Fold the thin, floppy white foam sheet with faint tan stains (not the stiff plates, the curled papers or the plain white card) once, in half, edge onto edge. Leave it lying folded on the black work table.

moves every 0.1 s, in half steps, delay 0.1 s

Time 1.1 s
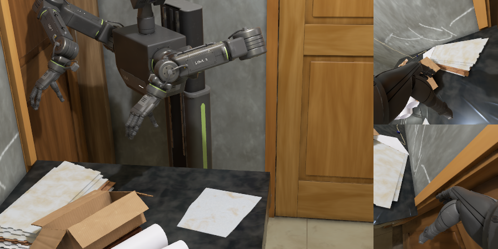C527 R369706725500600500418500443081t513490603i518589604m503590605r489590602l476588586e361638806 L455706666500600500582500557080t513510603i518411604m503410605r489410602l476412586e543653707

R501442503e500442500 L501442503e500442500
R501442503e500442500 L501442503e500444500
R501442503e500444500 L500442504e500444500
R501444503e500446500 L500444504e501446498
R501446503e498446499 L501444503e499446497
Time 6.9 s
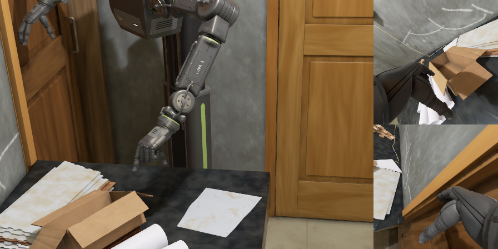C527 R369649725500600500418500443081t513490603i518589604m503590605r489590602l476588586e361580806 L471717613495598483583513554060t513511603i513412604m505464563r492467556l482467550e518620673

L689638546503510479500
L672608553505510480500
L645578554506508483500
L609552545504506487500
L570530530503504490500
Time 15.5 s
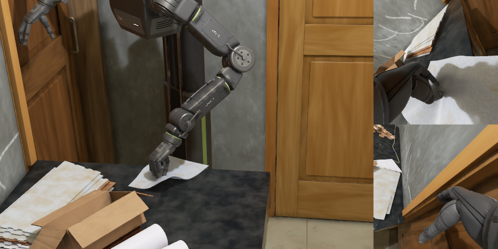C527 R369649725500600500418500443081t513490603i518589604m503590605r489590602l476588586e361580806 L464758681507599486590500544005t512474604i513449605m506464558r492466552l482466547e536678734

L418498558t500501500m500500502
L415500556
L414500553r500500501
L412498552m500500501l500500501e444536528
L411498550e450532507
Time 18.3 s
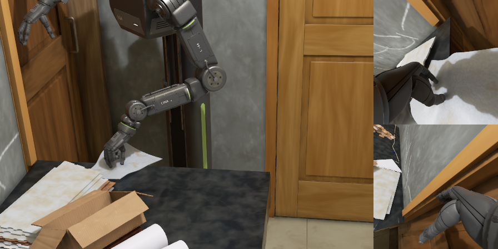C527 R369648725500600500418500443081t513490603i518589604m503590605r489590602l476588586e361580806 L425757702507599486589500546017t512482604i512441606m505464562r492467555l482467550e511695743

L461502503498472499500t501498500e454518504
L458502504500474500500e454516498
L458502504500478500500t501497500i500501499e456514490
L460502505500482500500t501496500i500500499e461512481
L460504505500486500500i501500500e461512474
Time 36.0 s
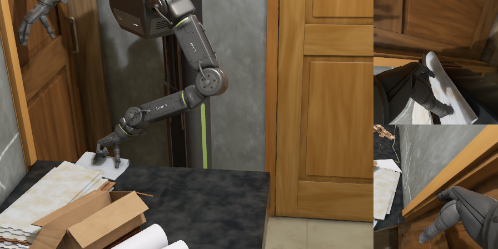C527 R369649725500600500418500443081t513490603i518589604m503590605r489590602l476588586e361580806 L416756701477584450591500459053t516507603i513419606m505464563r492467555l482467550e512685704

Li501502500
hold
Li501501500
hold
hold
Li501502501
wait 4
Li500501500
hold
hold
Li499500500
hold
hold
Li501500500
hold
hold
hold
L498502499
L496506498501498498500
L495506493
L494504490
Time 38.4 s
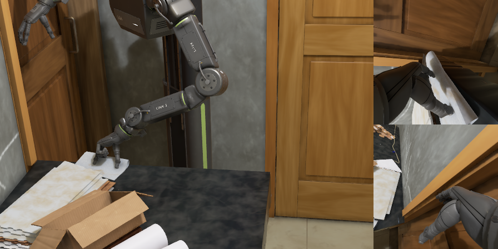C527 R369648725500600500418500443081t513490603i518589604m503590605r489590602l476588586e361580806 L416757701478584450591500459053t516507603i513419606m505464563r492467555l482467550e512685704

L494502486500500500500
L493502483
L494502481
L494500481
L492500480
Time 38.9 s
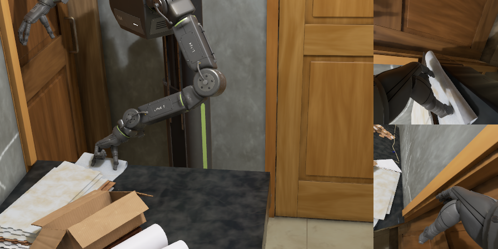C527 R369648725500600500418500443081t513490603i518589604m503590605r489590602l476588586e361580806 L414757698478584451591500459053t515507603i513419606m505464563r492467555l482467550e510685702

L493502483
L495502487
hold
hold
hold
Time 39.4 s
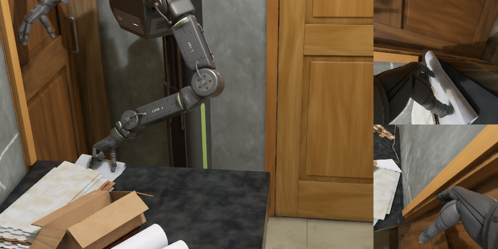C527 R369649725500600500418500443081t513490603i518589604m503590605r489590602l476588586e361580806 L413757696478584451591500459053t515507603i513419606m505464563r492467555l482467550e508684700

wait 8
Li501501500
hold
L497502496
L495502491497500501500
L493502488i501502501
L493502488496500503500
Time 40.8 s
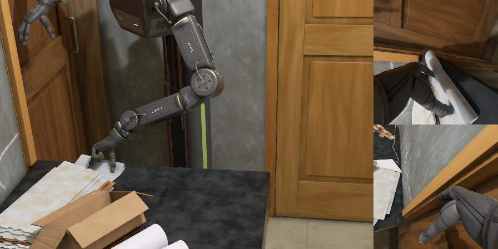C527 R369648725500600500418500443081t513490603i518589604m503590605r489590602l476588586e361580806 L413757695478584450591500459053t515507603i513419605m505464563r492467555l482467550e508684700

L491502487496496503500i501503501
L493502488495494502500
L490504488493490501500
L492504489493490501500i500502500
L492504494495492502500
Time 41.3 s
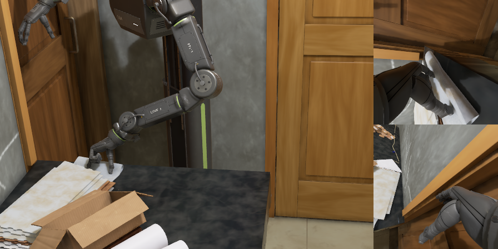C527 R369648725500600500418500443081t513490603i518589604m503590605r489590602l476588586e361580806 L411757692479582447593500463053t516507603i513420606m505464563r492467555l482467550e507686702

Li500501500
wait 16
Li500501500
hold
hold
hold
hold
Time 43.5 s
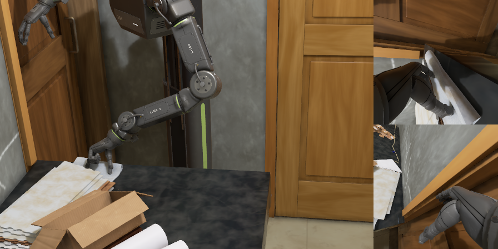C527 R369648725500600500418500443081t513490603i518589604m503590605r489590602l476588586e361580806 L410757692480581445594500465052t516508603i513421606m505464563r492467555l482467550e507687704

hold
hold
Li500502501
hold
hold
hold
Li500501500
Li501500500
hold
Li501499500
hold
Li500499500
Li500498499
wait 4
Li501499500
hold
Li501500501
hold
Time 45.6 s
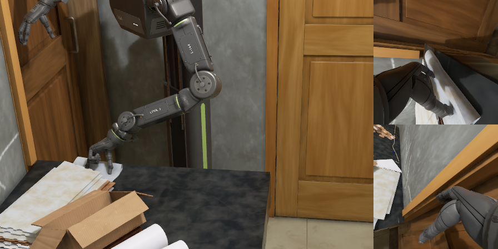C527 R369648725500600500418500443081t513490603i518589604m503590605r489590602l476588586e361580806 L410757692480581445594500465053t516507603i513420605m505464563r492467555l482467550e507687704

L501502498i501501500
Li501500500
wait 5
Li500499500
hold
hold
hold
hold
Li500498499
hold
hold
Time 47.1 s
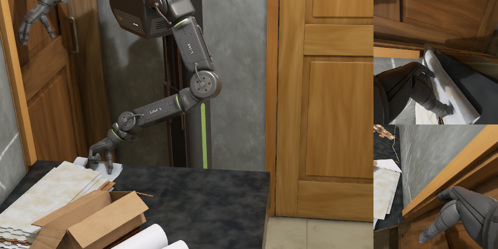C527 R369648725500600500418500443081t513490603i518589604m503590605r489590602l476588586e361580806 L410757692480581445594500465052t516507603i513420606m505464563r492467555l482467550e507687704

hold
Li501499500
hold
Li501500500
hold
Li500501500
Li500501501
Li500502501
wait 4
Li501501500
hold
hold
L498500499497498492500
L497496501495496484500
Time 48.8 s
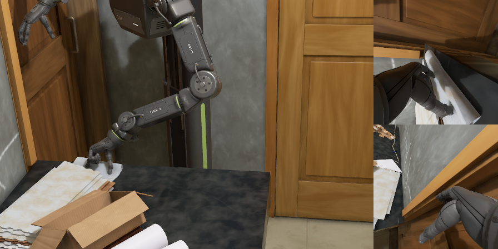C527 R369648725500600500418500443081t513490603i518589604m503590605r489590602l476588586e361580806 L410757692480581445594500465052t516507603i513420606m505464563r492467555l482467550e507687704

L496492500492496476500
L495492502492496471500
L495492502493496470500
L496492505493494470500i500502501
L496492505493492470500t499500501
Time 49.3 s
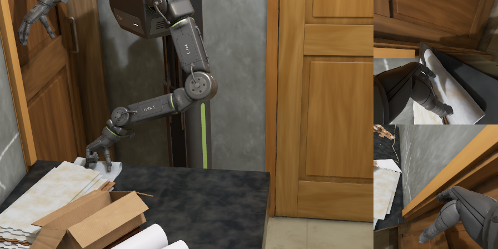C527 R368648725500600500418500443081t513490603i518589604m503590605r489590602l476588586e361580806 L410756692492581441593486467052t516507603i513421606m505464563r492467555l482467550e502687701

L496492505493488470500t497502501
L496492505493484470500t497503500
L495492506493482470500t498503500i501501500
L495492506494480471500i501500500
L495494506494480472500
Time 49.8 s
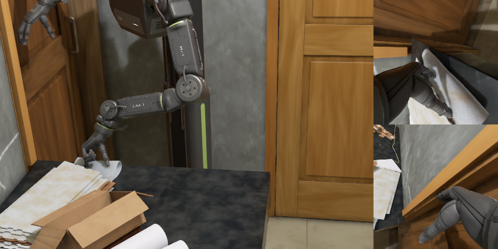C527 R368648725500600500418500443081t513490603i518589604m503590605r489590602l476588586e361580806 L409754693512578438591467475054t513509603i513421606m505464563r492467555l482467550e495690702

L495496506497476479500i501499500e451514514
L496498507501472485500
L499498506502468492500i501498500
L499500506503466495500
L499500506504464497500i501498499
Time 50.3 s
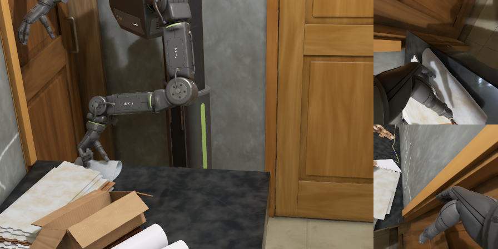C527 R368648725500600500418500443081t513490603i518589604m503590605r489590602l476588586e361580806 L408753694531575441589455490055t513510603i513421606m505464563r492467555l482467550e486693705

L497500505504464497500i501497499
L492498507504466497500e474526554
L492498507503466499500i501496499e476544622
L501502507503466504500e485542635
L510506507503466508500
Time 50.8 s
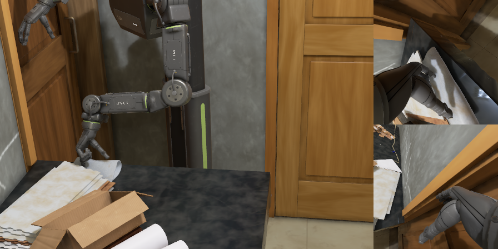C527 R368649725500600500418500443081t513490603i518589604m503590605r489590602l476588586e361580806 L407752696544576453589455511056t513510603i514420606m505464563r492467555l482467550e481699720

L513508506500468513500i500498500
L510508507498470517500
L506508505497470519500i501502501
L505508504497470519500
L506508505496478522500
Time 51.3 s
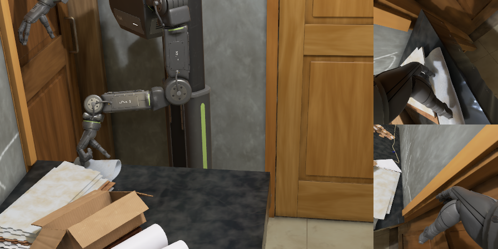C527 R368648725500600500418500443081t513490603i518589604m503590605r489590602l476588586e361580806 L408753698546581462589463528057t513510603i513417605m505464563r492467555l482467550e482701729

L509510504493486528500i501501500
L512512503491492531500
L512512503490494533500e549496504
L512512503490496535500e550494493
L510512503490498533500i501502501e546492492
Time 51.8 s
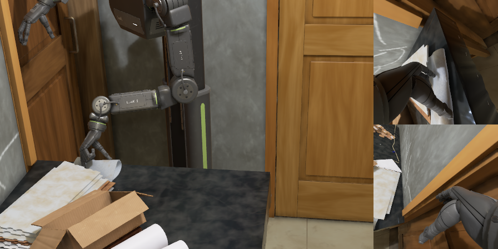C527 R368648725500600500418500443081t513490603i518589604m503590605r489590602l476588586e361580806 L409755699534587463590481538056t513510603i513419605m505464563r492467555l482467550e488701733

L507510504492498525500e531494495
Le516496499
hold
L502502501
hold
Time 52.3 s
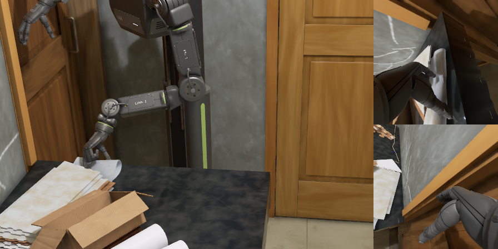C527 R368648725500600500418500443081t513490603i518589604m503590605r489590602l476588586e361580806 L409757699520589459592497540056t513510603i513419606m505464563r492467555l482467550e495700732

hold
hold
Li501500500
hold
hold
Li501500500
hold
Li501499500
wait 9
Li501499500
hold
Li501498499
hold
hold
hold
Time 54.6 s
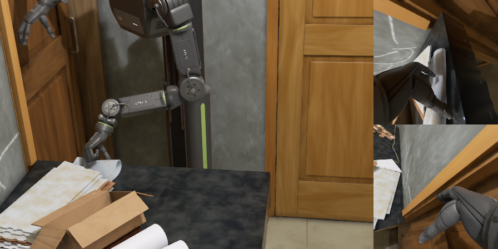C527 R368648725500600500418500443081t513490603i518589604m503590605r489590602l476588586e361580806 L409757699520589459592497540056t513510603i513418605m505464563r492467555l482467550e495700732

Li501500500
hold
Li500501501
Li500502501
Li500503501
hold
L503502499501504498500
L504500497501506498500
L504500495501508498500i501502501
L504500495501510498500
L504502497501510498500
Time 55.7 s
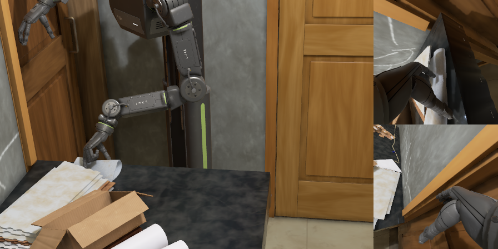C527 R368648725500600500418500443081t513490603i518589604m503590605r489590602l476588586e361580806 L409757699520589459593497537056t513510603i513419606m505464563r492467555l482467550e495700731

L504502497501512498500
L504502497500512500500i501501500
L504502497500512500500i501500500
L504502497500510500500i501499499
L504502497500510500500i501498499
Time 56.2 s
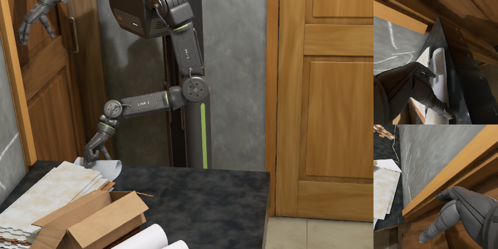C527 R368649725500600500418500443081t513490603i518589604m503590605r489590602l476588586e361580806 L410757698516589457596497529056t513511603i513420606m505464563r492467555l482467550e498699727

L505500498500510504500
L505498498499512506500
L504498500499508506500t499500500
Li501500501
Li501501501
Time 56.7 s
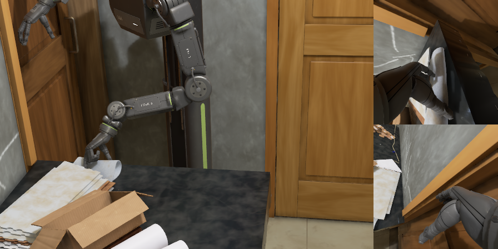C527 R368649725500600500418500443081t513490603i518589604m503590605r489590602l476588586e361580806 L410756697511589456597500524057t513511603i513418605m505464563r492467555l482467550e500698726

L502498501499502502500t499499500i500502501
hold
Li500501500
hold
Li500500499
Li500499500
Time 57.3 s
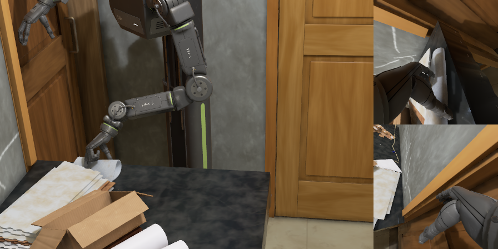C527 R368648725500600500418500443081t513490603i518589604m503590605r489590602l476588586e361580806 L410756697510589456597501523057t513511603i513419606m505464563r492467555l482467550e501697725

hold
L501502498t499498500
Li500501500
Lt500498500
Li500500499
L502500501t500497501i500499500
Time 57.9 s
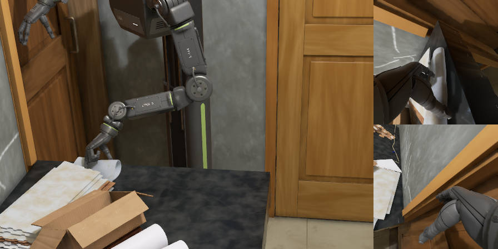C527 R368648725500600500418500443081t513490603i518589604m503590605r489590602l476588586e361580806 L410756697510589456597501523056t512510603i513419606m505464563r492467555l482467550e501697725

Lt500497501
Lt500496501i500500501
Lt500497500i500501500
Lt500498500
Lt500499500i500500499
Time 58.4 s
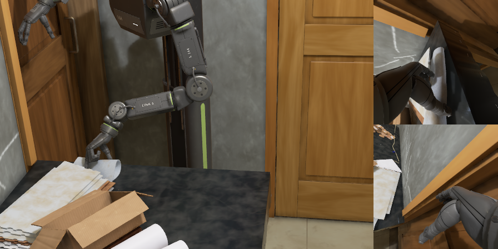C527 R368648725500600500418500443081t513490603i518589604m503590605r489590602l476588586e361580806 L410756697510589456597501523053t513507603i513418606m505464563r492467555l482467550e501697725

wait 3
Li501502501
hold
Li501503501
Li501503501
Li500503501
Li500503501
hold
hold
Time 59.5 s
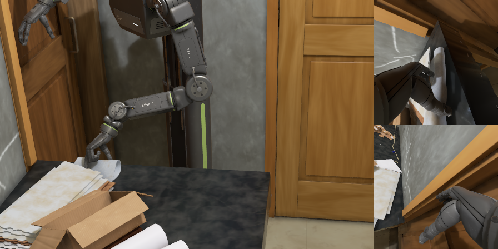C527 R368649725500600500418500443081t513490603i518589604m503590605r489590602l476588586e361580806 L410757697510589456597501523052t513507603i513420606m505464563r492467555l482467550e501697725

Lt500500499i500502500
Li500501500
hold
Li501500500
Lt501500500i500501500
Lt502500500i500501500
Li500501500
Lt499502501
Lt498503501
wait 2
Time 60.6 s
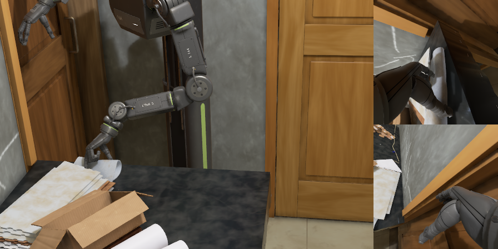C527 R368649725500600500418500443081t513490603i518589604m503590605r489590602l476588586e361580806 L410757697510589456597501523055t514509603i513419606m505464563r492467555l482467550e501697725

Lt499500500
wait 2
L501498503498502504500i500501500
L501494503498508508500
L501492503498510513500i500502500
L501490503497510514500
L503490504497510516500i501502501
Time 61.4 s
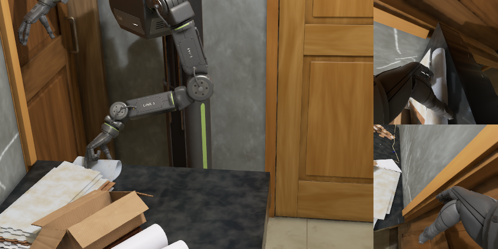C527 R368649725500600500418500443081t513490603i518589604m503590605r489590602l476588586e361580806 L410756697506589455598504520056t513511603i513420605m505464563r492467555l482467550e503697725

L503490504496508518500
L503490504497508519500
L502488501499506520500t499499500
L502488501499506520500
L502488501500504522500i499492498
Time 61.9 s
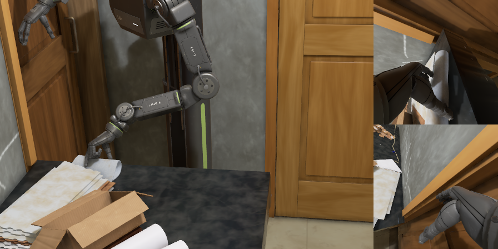C527 R368648725500600500418500443081t513490603i518589604m503590605r489590602l476588586e361580806 L410754697493588453598516515056t513511603i513422606m505464563r492467555l482467550e507695726

L502488501500502522500i500490498
L504488502500502522500t500498501i499491498
L504488500500500522500
L504490500500500522500t500498500
L503490499500500522500i500499500
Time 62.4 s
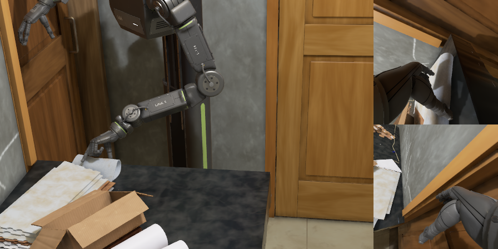C527 R368649725500600500418500443081t513490603i518589604m503590605r489590602l476588586e361580806 L410752697479586454595530513060t512511603i513412604m505464563r492467555l482467550e511695730

L504490500500500522500t500498500
L504492500
Lt500498501
L502496501500500504500t501497501
L502498501t501496501
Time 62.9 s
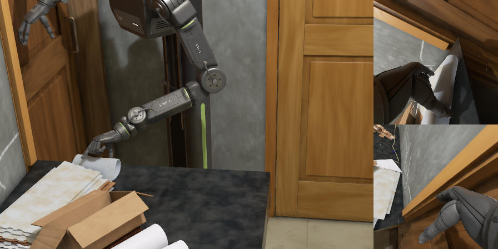C527 R368648725500600500418500443081t513490603i518589604m503590605r489590602l476588586e361580806 L410750697469583454590541513059t512510603i513412604m505464563r492467555l482467550e512695738

hold
hold
Lt500499500
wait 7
L502498505
L503498508
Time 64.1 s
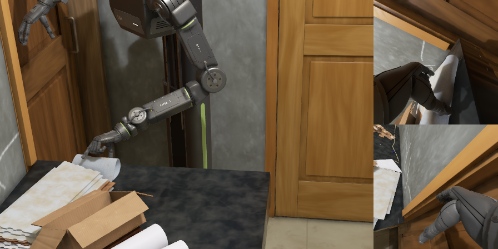C527 R368649725500600500418500443081t513490603i518589604m503590605r489590602l476588586e361580806 L410750697468583454590542513056t514506604i513412604m505464563r492467555l482467550e512695739

L506498510t499500500
L506498510
L506498510
L505498512t499503500
L505498512
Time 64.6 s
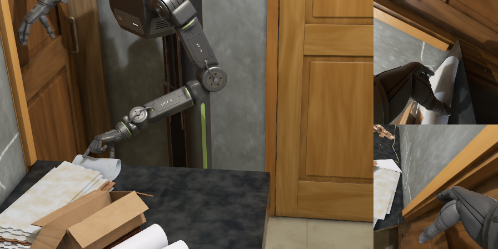C527 R368649725500600500418500443081t513490603i518589604m503590605r489590602l476588586e361580806 L411750699468583454590542513056t513507604i513412604m505464563r492467555l482467550e512695740

L505498512499500502500t500503500
L505498509
hold
hold
hold
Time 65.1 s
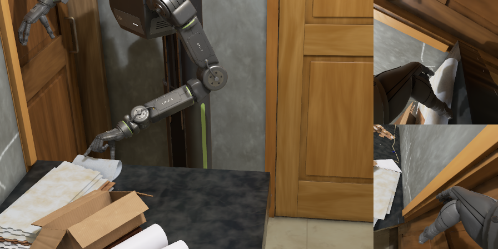C527 R368649725500600500418500443081t513490603i518589604m503590605r489590602l476588586e361580806 L412750700467583454589543513060t513510603i513412604m505464563r492467555l482467550e513694743

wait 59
L505488507
L509478513498500499500
L514470518
L517464520
L526444520504504497500
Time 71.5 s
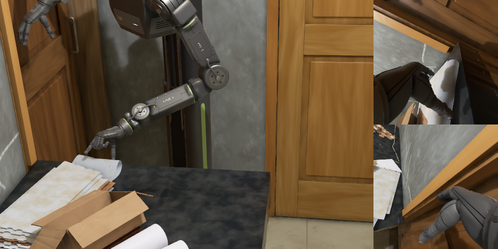C527 R368649725500600500418500443081t513490603i518589604m503590605r489590602l476588586e361580806 L413747701468583454590542513060t513510603i513412604m505464563r492467555l482467550e515693743

L536422518507508495500e568456415
L546408516509512491500e577440389
L553404515510514489500e575428383
L559404511511518487500
L562404506510520485500
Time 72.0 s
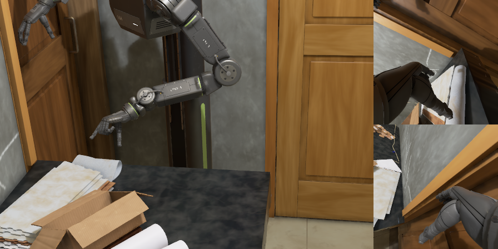C527 R368649725500600500418500443081t513490603i518589604m503590605r489590602l476588586e361580806 L420733704469585458592539510060t513510603i513412604m505464563r492467555l482467550e527685729

L565404499511520483500
L565410494509520482500
L547434494506516487500
hold
hold
